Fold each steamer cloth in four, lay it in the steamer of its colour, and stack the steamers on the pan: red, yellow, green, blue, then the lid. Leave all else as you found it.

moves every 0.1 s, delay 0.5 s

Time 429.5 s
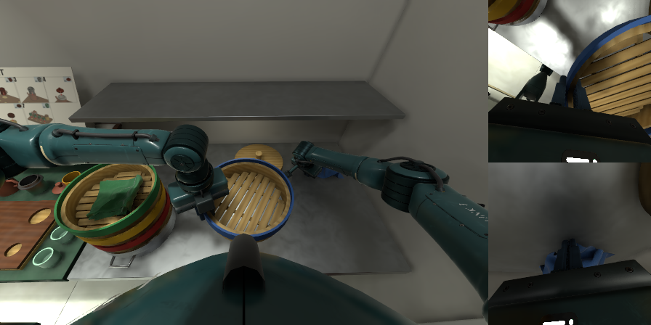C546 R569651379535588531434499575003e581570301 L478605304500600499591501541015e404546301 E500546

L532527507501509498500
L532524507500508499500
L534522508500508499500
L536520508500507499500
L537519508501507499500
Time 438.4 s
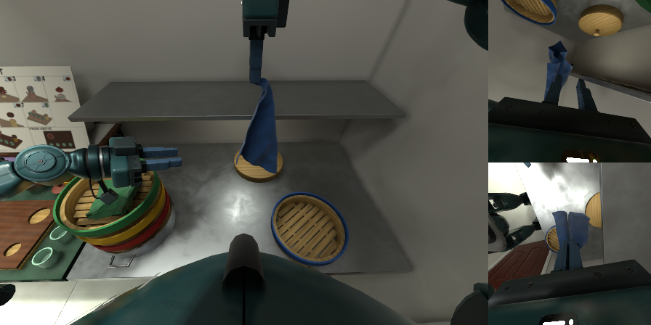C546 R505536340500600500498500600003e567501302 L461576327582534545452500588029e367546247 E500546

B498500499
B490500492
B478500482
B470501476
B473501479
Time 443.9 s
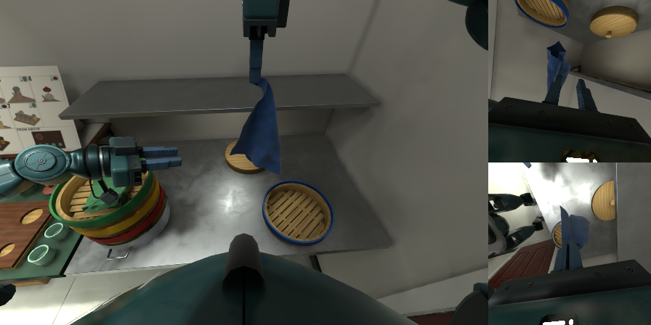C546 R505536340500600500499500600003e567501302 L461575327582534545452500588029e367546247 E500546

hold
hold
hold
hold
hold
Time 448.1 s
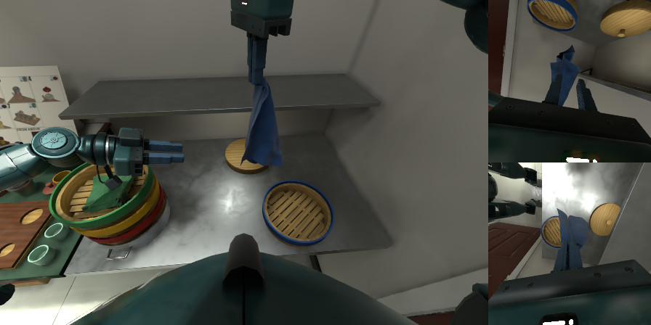C546 R505536339500600500452500588003e568501302 L463575330589535529469500595029e369552254 E500546

R501500499500484500500 L502500503500506500500
R500500499500484500500e501499499 L502500503500505500500
R500500499500484500500e500495497 L502500503500506501500
R500499498500484500500e500492496 L502500503500506501500
R501499499500484500500 L501500504500506500500
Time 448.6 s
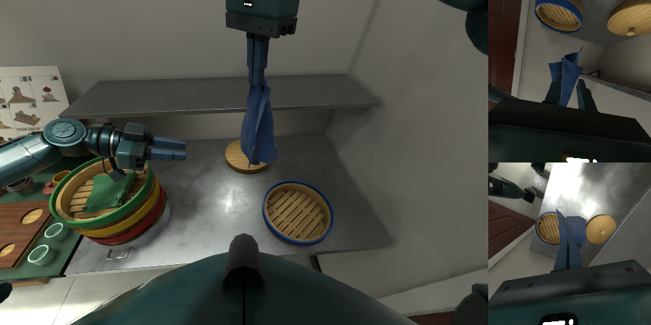C546 R505536338500600500429499571003e569502302 L464575332592535519480500598029e372556259 E500546

R500500499500484500500 L502500503500506500500
R500501499500484500500 L502500503500506500500
R500500498500485500500 L502500503500506501500
R501500498500485500500 L501500504500506501500
R501500499500484499500 L502500503500506500500
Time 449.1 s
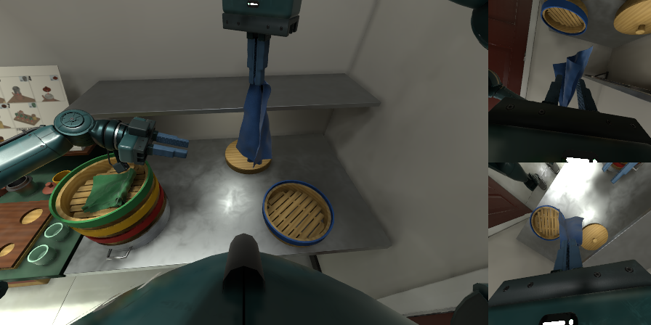C546 R506536338500600500412500548003e569501301 L465575334593536509490500600029e375558265 E500546

R501500500500484499500 L502500503500506500500
R500500499500484500500e500495498 L501500503500506500500
R500500498500484500500e501492495 L501500504500505500500
R501499499500484500500 L501500503500505500500
R500500499500484500500 L502500503500506501500
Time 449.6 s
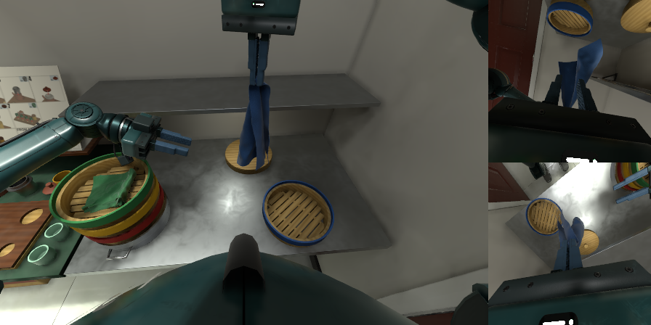C546 R506536337499600500403499524003e570502302 L466575335593537500500500600029e378560271 E500546

R500500500500485500500 L502499504500506501500
R501500499500485500500 L502500504500506500500
R501500498500484500500 L501500503500506500500
R501500498500484500500 L501500503500506500500
R500500499500485500500 L501500503500506501500e508496511
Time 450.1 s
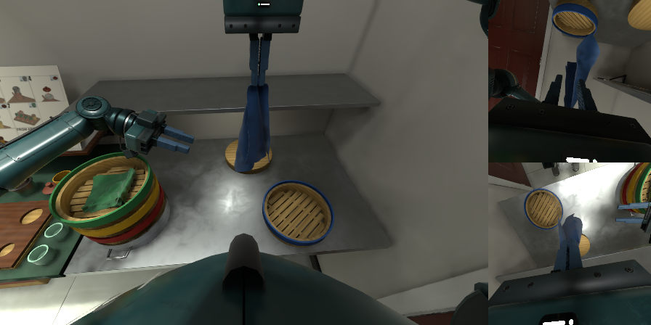C546 R506535337500600500400500496003e570500301 L467575337593536491510500599029e382562276 E500546

R500500500500488500500 L501501502500505501500
R500500499500491500500 L501499502500503500500
R500500499500495500500
hold
L500500500
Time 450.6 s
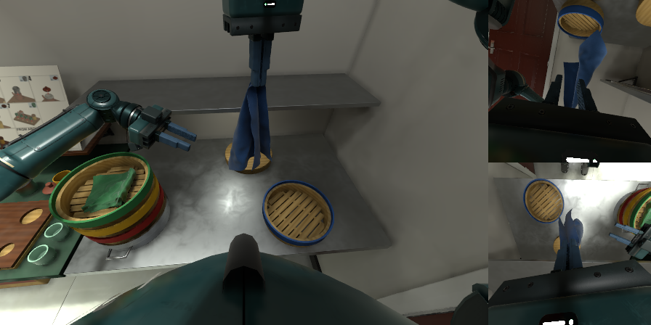C546 R506535336500600500406500465003e570502302 L467575339591537479522500597029e387562282 E500546

hold
hold
R500500500500499500500
hold
hold
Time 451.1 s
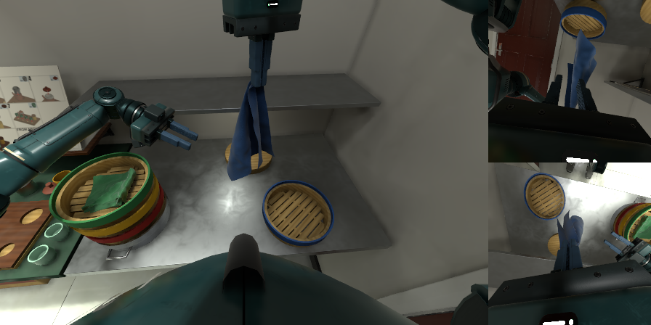C546 R506535336500600500412500453003e571503302 L468575340589537475527500596029e389562285 E500546

hold
hold
hold
hold
hold
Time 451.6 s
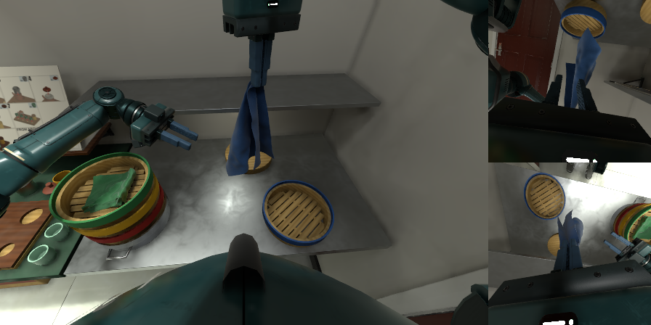C546 R506535336500600500412500452003e571503302 L468575340589537475527500596029e389562285 E500546

hold
hold
hold
hold
hold
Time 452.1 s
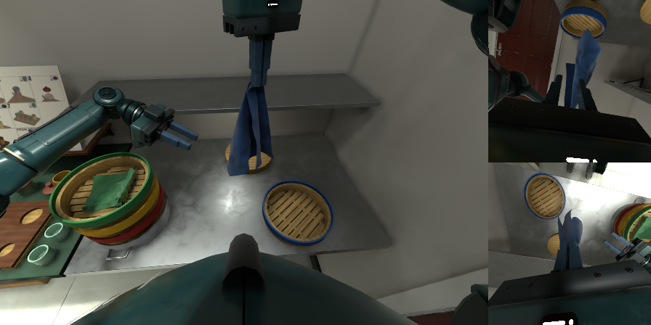C546 R506535336500600500412500452003e571503302 L468575340589537475527500596029e389562285 E500546

hold
hold
hold
hold
hold
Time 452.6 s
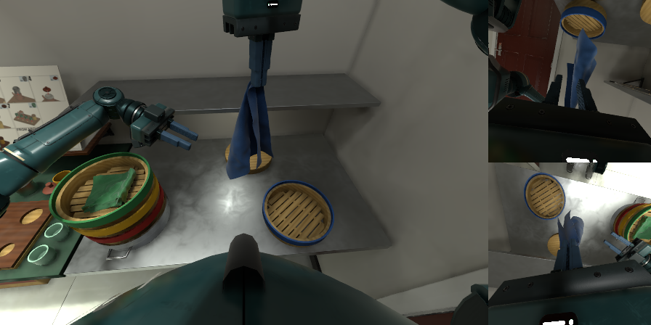C546 R506535336500600500412500452003e571503302 L468575340589537475527500596029e389562285 E500546

hold
hold
hold
hold
hold
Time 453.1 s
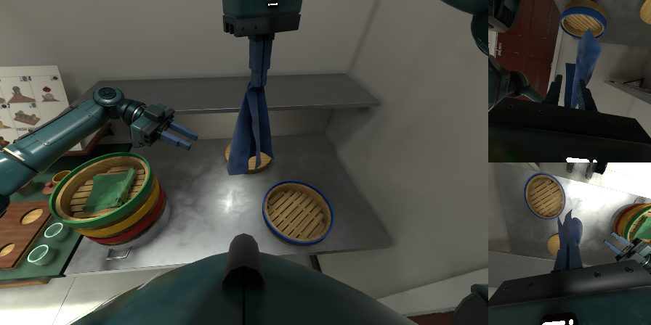C546 R506535336500600500412500452003e571503302 L468575340589537475527500596029e389562285 E500546

hold
hold
R500500501500501500500 L500500498500498500500
R500500503500503500500 L501500497500496500500
R499500504500504500500 L501500495500492500500
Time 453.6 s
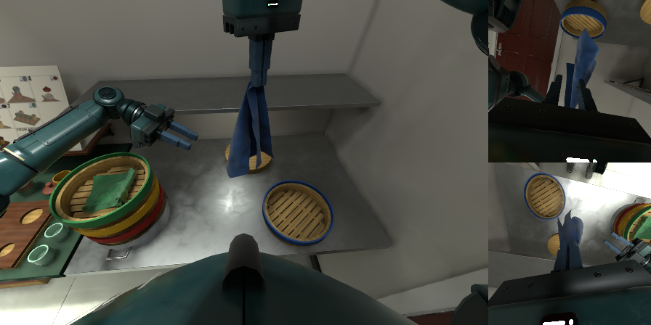C546 R506535336500600500412500452003e571503302 L468575340589537475527500596029e389562285 E500546

R499500505500505500500 L501500494500490500500
R499500506500505500500 L500500493500489500500
R499500506500506500500 L500500493500488500500
R498500506500506500500 L500500494500488500500
R498500506500505500500 L500501494500488500500
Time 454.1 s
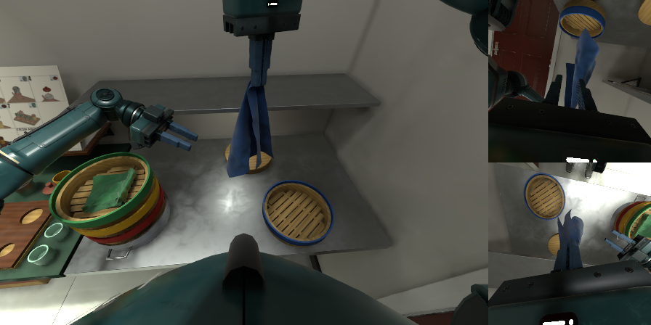C546 R506535337500600500411500455003e570503302 L468575339590537479523500597029e388562283 E500546

R499500506500505500500 L501501494500489500500
R499500506500506500500 L501501495500489500500
R499500506500506500500e496496499 L500501495500488500500
R499500505500506500500 L500500495500488500500
R499500505501506500500 L501501495500489500500
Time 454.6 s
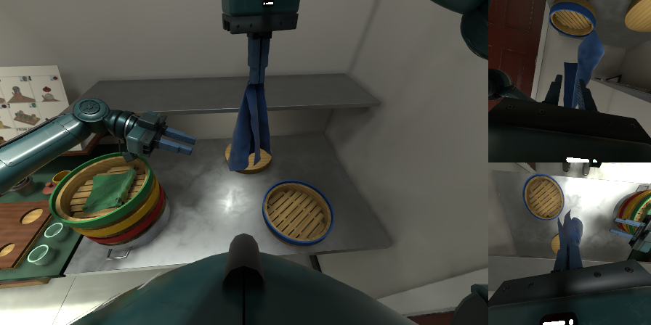C546 R506535340500600500407500464003e568503303 L468575335593538498502500600029e380561273 E500546

R499500506501506500500 L504502496500489500500
R499500507500506500500 L507503497500489500500
R498500506500506500500 L510503497500488500500
R498500505500506500500 L514504497500488500500
R499500506500505500500 L516504498500488500500
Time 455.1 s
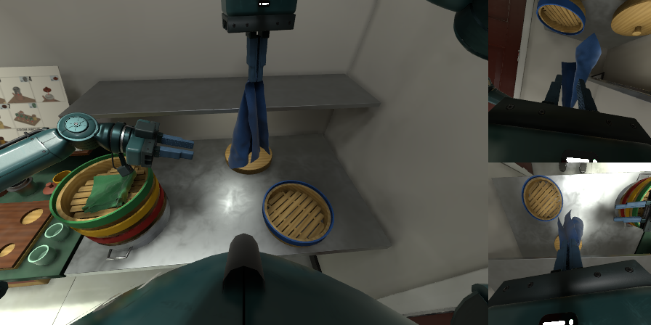C546 R505536342500600500403500474003e566502303 L469576333591538517481500598029e374558264 E500546

R499500506500505500500 L517503498500490500500e501490509
R499500505500505500500 L518503498500491500500e502494511
R499500504500505500500 L518504498500492500500e506505512
R499500504500505500500 L519504498500491500500e510522510
R499500505500505500500 L519504499500490500500e513532509
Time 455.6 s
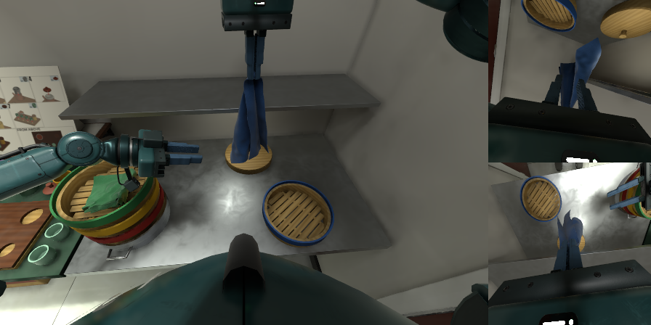C546 R504536345500600500401500484003e563502303 L474577331585538536461500592029e372555260 E500546

R499500505500504500500 L516503501500491499500
R499500503500503500500 L512502502500493499500
L506501501500496500500
R500500500
hold
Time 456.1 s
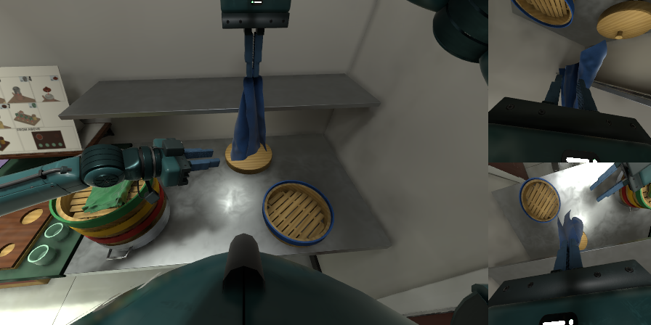C546 R504536348500600500400500493003e561502303 L483579330578538549447499585029e374556265 E500546

hold
hold
hold
hold
hold
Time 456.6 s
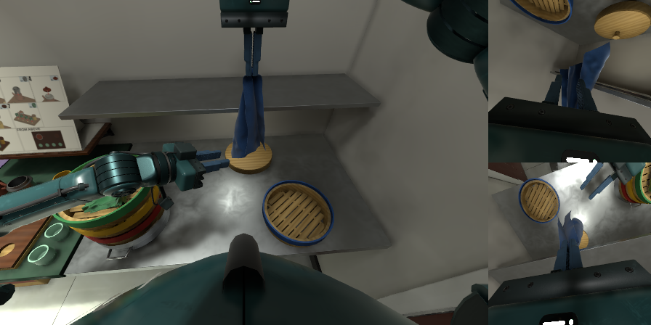C546 R504536349500600500400500496003e559502303 L487580330574537556440500580029e379566268 E500546

hold
hold
hold
hold
hold
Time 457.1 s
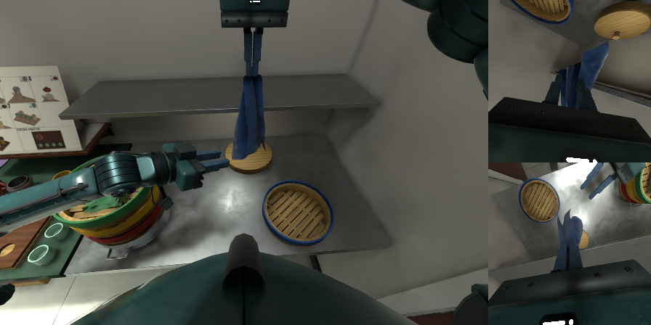C546 R504536349500600500400500496003e559502303 L487580330574537556440500580029e379566268 E500546

hold
hold
hold
hold
hold
hold
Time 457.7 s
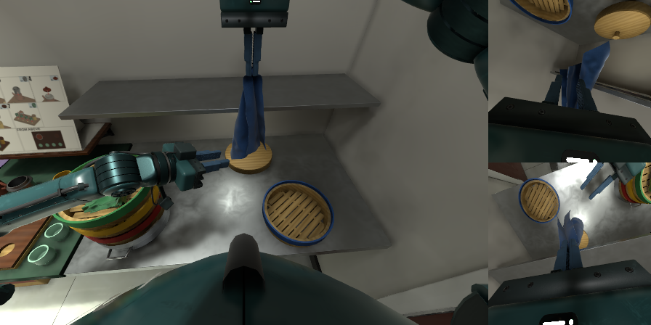C546 R504536349500600500400500496003e559502303 L487580330574537556440500580029e379566268 E500546

hold
hold
hold
hold
hold
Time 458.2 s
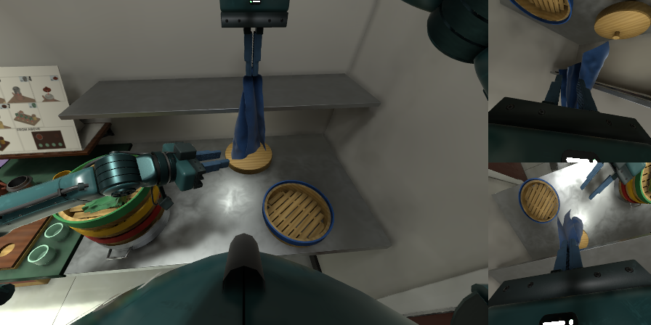C546 R504536349500600500400500496003e559502303 L487580330574537556440500580029e379566268 E500546

hold
hold
hold
hold
hold
L503500502
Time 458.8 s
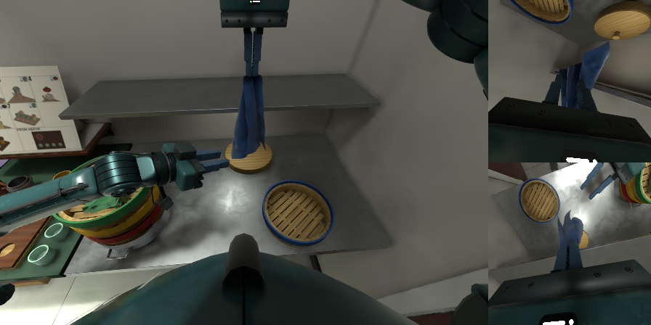C546 R504536349500600500400500496003e559502303 L487580330574537556440500580029e379566268 E500546

L507501505
L511502508500501500500
L513502510500502500500
L514503511
L514503510500501500500
L514504509500502500500
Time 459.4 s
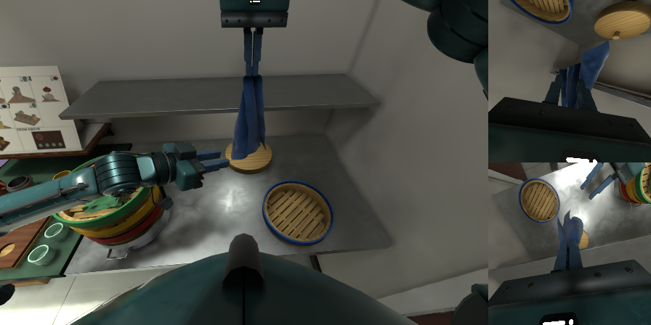C546 R504536349500600500400500496003e559502303 L488580330574537556440500580029e379566268 E500546

L514504510
L514505510
L514505510
L514506509
L513506509
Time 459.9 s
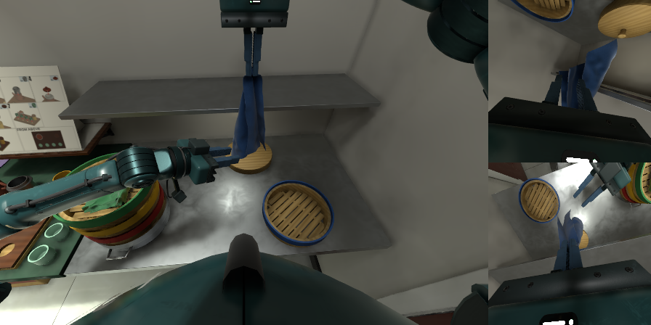C546 R504536349500600500400500496003e559502303 L494581335575537554442500581029e385570275 E500546

L511506508
L508504506
L504503503
L501501500
hold
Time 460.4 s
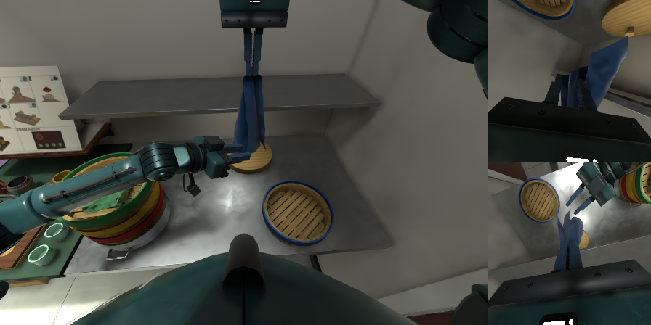C546 R504536349500600500400500496003e559502303 L502584340576537553443500582029e392573281 E500546

hold
hold
L500500500500501500471
hold
hold
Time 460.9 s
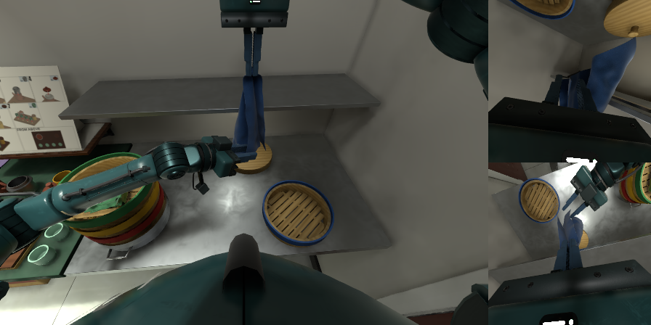C546 R504536349500600500400500496003e559502303 L505586343576537553443500582029e395575283 E500546

hold
hold
hold
hold
hold
R501501500500499500500 L495500499499501503500
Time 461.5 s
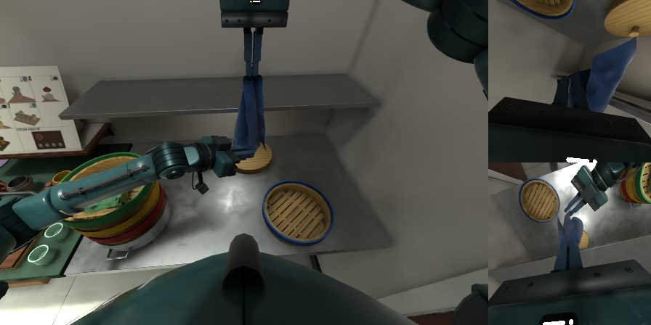C546 R504536349500600500400500496003e559502303 L505586343577537552444500583006e395575283 E500546

R503503499500498500500 L488500497497502507500
R505506496500497500500 L480500494496503511500
R506507494500495500500 L476500492495504514500
R507508493500495500500 L474499490495505515500
R506509492500495500500 L474499489494505516500e486469500
R505509491500495500500 L475500489494505516500
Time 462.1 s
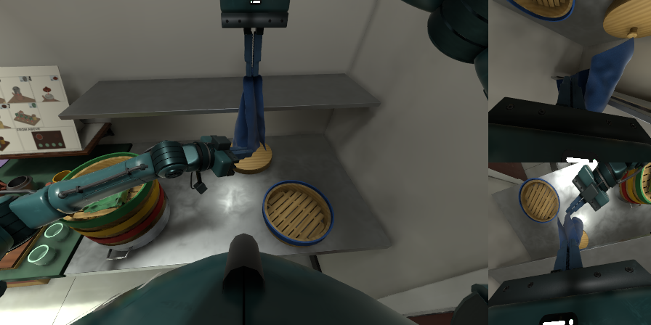C546 R504536349500600500400500495003e560502303 L504586342576540551444499583002e395574284 E500546

R504509490500494500500 L477499489494505516500
R503510489500494500500 L479498488494505515500
R503511488500494500500 L480497488494505515500
R502512486500494500500 L479496487494506516500
R502512484500494500500 L480496486495506516500
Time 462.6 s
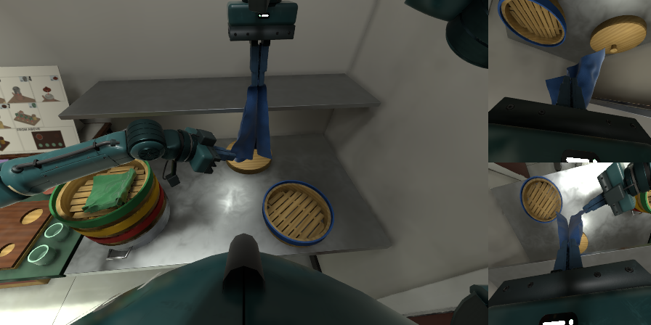C546 R507540346500600500401500487003e566504303 L491586338566562541452494587002e387559284 E500546

R502512482499494500500 L482495485495505516500
R502513482499494500500 L483495485495505516500
R502514481500494500500 L483495484494505516500
R502515480500494500500 L484496483494505516500
R502516478499494500500e511503498 L485497482494505515500
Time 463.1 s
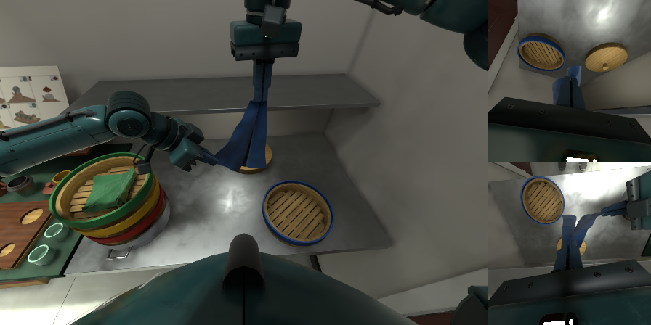C546 R508545340500600500403500477003e573506303 L481584332552580529461491592002e385550285 E500546

R502517477499494500500 L486498481494505515500
R501518477498494500500 L487499479494505514500
R501520476497495500500 L488500478493505513500
R500522474497496500500 L488500476492504512500e507490505
R500523472497496500500 L489500475492505512500
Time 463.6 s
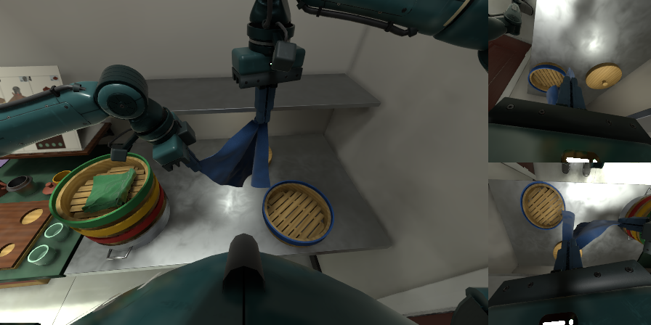C546 R509552330500600500406500467003e579509303 L472582324529594517472491596002e387543288 E500546

R500524471497496500500 L490500472492505512500
R499526470496496500500e503508502 L490500471492505512500
R499528469496495500500 L491499470492505513500e509489508
R499527469497496500500 L492499471493505512500e510482507
R500523474497497500500 L494499475494504510500e511480506
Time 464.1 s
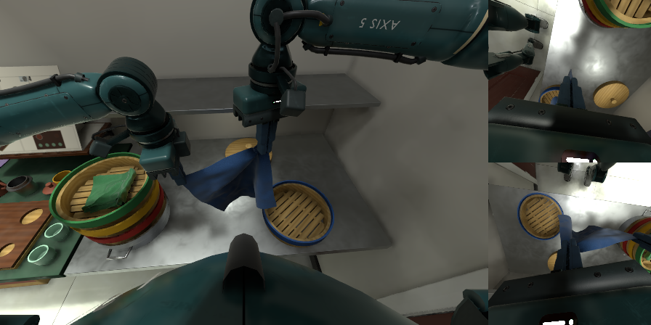C546 R510562318500600497409499458003e584512303 L465581313506600504482497598002e390538291 E500546

R500517481498497500500 L496499482495502507500e507481503
R499509490 L498500490497501504500
L499500497
hold
R500500500
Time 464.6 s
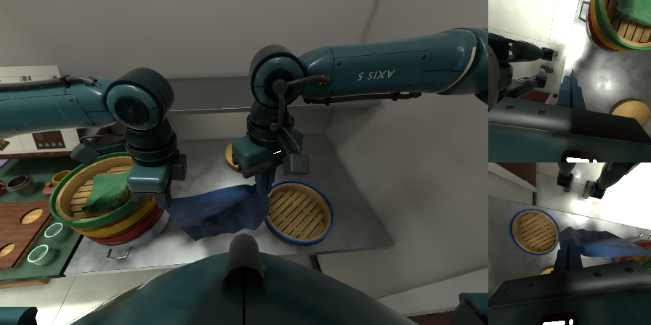C546 R510577301501600491413497452003e585517304 L459581297482598491491508599002e394532295 E500546

hold
hold
hold
hold
hold
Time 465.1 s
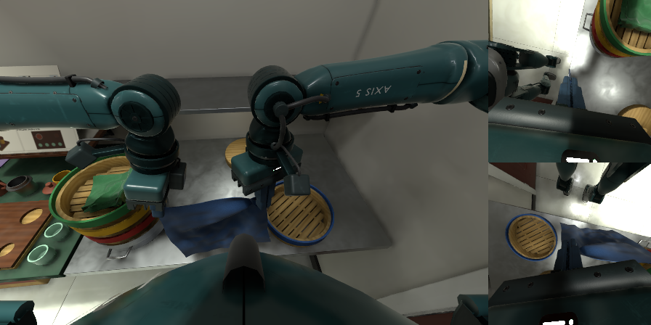C546 R510580297501599490414496450003e584519305 L459580293477596488492511599002e397527295 E500546

hold
hold
hold
hold
hold
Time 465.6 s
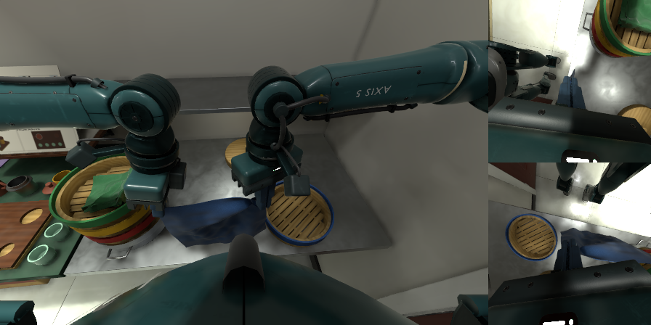C546 R510580297501599490414496450003e584519305 L459580293477596488492511599002e396527295 E500546

hold
hold
hold
hold
hold
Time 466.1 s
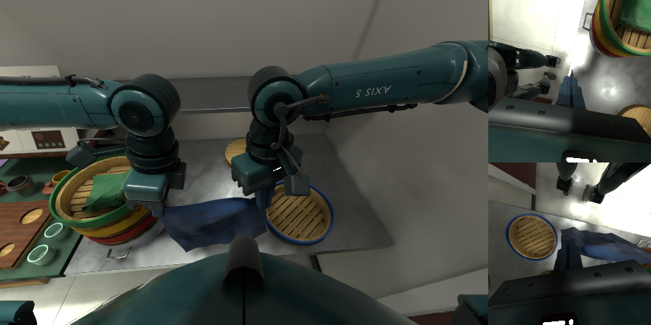C546 R510580297501599490414496450003e584519305 L459580293477597488492511599002e396527295 E500546

hold
hold
hold
hold
hold
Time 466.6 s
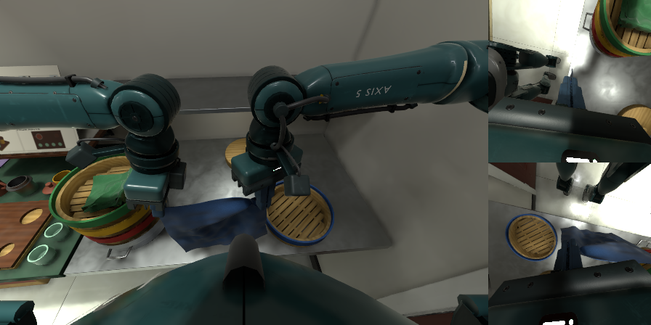C546 R510580297501599490414496450003e584519305 L459580293477597488492511599002e396527295 E500546

hold
hold
hold
hold
hold
